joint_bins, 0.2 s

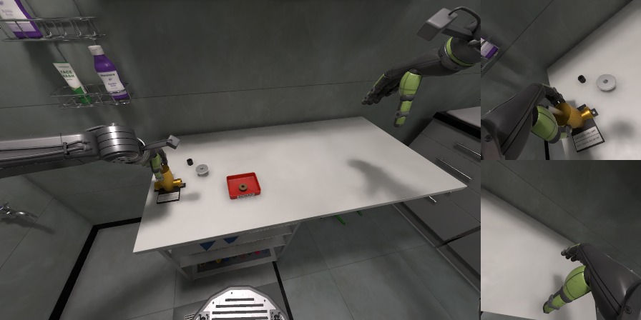R joints 100 66 -59 99 -99 98 -151, 474 -364 307, 0 0 -100, 100 0 0, 96, tips 15 -12 123, 21 106 124, 4 106 125, -13 107 122, -28 104 102. L joints 116 59 -119 122 60 -71 83, 475 256 94, 0 1 -100, -97 -23 0, 42, tips 15 -17 124, 24 -75 125, 6 -74 125, -10 -40 61, -21 -39 55. Torso joints 304. Camera 104 -1 493, 72 -1 -69, -2 -100 0

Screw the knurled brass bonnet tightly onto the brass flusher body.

128 128 128 128 128 128 128 255 128 128 128 128 128 128 128 128 128 128 128 128 128 128 128 127 147 129 119 153 173 36 72 128 128 128 128 128 128 128 128 128 128 127 127 128 127 127 128
